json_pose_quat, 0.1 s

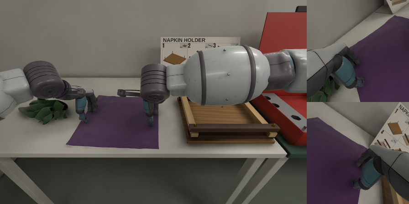R 742 7 21, 0 0 -100, 100 -8 0, 52, tips 21 22 154, 30 94 155, 6 94 154. L 761 280 20, 0 -1 -100, -100 8 0, 52, tips 21 -21 153, 30 -94 154, 6 -94 154. Base. Head 0 35. Camera 267 0 434, 82 0 -58, 0 -100 0
{"right": {"position": [0.742, 0.007, 0.021], "rotation": [0.002, -0.735, -0.678, 0.000], "gripper": 0.052, "thumb": [0.021, 0.022, 0.154], "index": [0.030, 0.094, 0.155], "middle": [0.006, 0.094, 0.154]}, "left": {"position": [0.761, 0.280, 0.020], "rotation": [0.001, 0.679, -0.734, 0.003], "gripper": 0.052, "thumb": [0.021, -0.021, 0.153], "index": [0.030, -0.094, 0.154], "middle": [0.006, -0.094, 0.154]}, "base": [0.000, 0.000, 0.000], "head": [-0.001, 0.619]}

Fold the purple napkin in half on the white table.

{"right": {"position": [0.742, 0.007, 0.016], "rotation": [0.000, -0.735, -0.678, 0.001], "gripper": 0.045, "thumb": [0.021, 0.027, 0.153], "index": [0.030, 0.089, 0.155], "middle": [0.006, 0.089, 0.154]}, "left": {"position": [0.761, 0.281, 0.014], "rotation": [0.005, 0.680, -0.734, 0.000], "gripper": 0.046, "thumb": [0.021, -0.026, 0.153], "index": [0.030, -0.090, 0.154], "middle": [0.006, -0.090, 0.154]}, "head": [0.001, 0.619]}
